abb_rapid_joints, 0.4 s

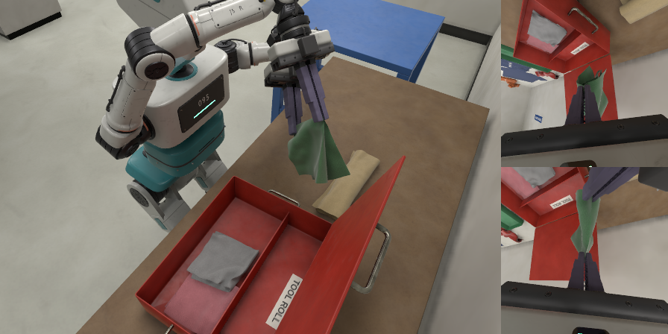R joints 154 -8 -119 59 115 -94 -100, 521 -37 419, 63 -35 -70, 51 86 1, 3. L joints 97 39 -55 120 83 -72 50, 454 -3 315, 54 -66 -53, 66 72 -22, 3. Torso joints 287. Base. Camera 711 -583 904, -36 54 -76, 82 57 1
T_ROB_R: MoveAbsJ [154.4,-7.8,-119.0,58.6,115.1,-94.4,-100.2], vmax, fine, tool0;
T_ROB_R: g_MoveTo 3.4;
T_ROB_L: MoveAbsJ [96.8,38.6,-54.8,119.8,82.7,-72.4,50.4], vmax, fine, tool0;
T_ROB_L: g_MoveTo 3.4;
Set_torso [287.1];
Set_base [0.0,0.0,0.0];

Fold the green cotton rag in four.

T_ROB_R: g_MoveTo 2.6;
T_ROB_L: MoveAbsJ [96.8,38.5,-54.9,119.8,82.6,-72.4,50.3], vmax, fine, tool0;
T_ROB_L: g_MoveTo 0.0;
Set_base [0.0,-0.1,0.0];
